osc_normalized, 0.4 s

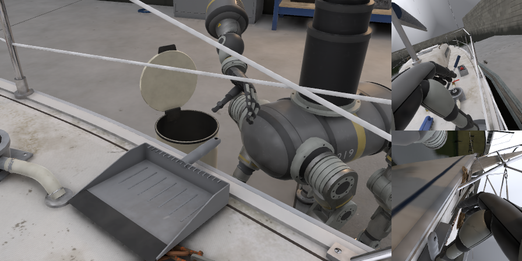R 378 52 93, 72 38 -58, -45 89 4, 81, tips 12 -11 103, 18 90 104, 3 89 105, -10 90 102, -24 88 86. L 485 244 482, -6 -54 -84, -71 61 -35, 81, tips 13 10 103, 18 -89 104, 3 -89 105, -11 -90 102, -24 -88 86. Camera 796 717 527, -37 -77 -52, -90 43 0

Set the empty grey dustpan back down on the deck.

[-0.070, -0.034, 0.015, 0.000, 0.000, 0.000, -1.00, 0.000, 0.000, 0.000, 0.000, 0.000, 0.000, 0.000, 0.000, 0.000, 0.000, 0.000, 0.000, 0.000, 0.000, 0.000, 0.000, 0.000, 0.000, 0.000, 0.000, 0.000, -1.00, 0.000, 0.000, 0.000, 0.000, 0.000, 0.000, 0.000, 0.000, 0.000, 0.000, 0.000, 0.000, 0.000, 0.000, 0.000]
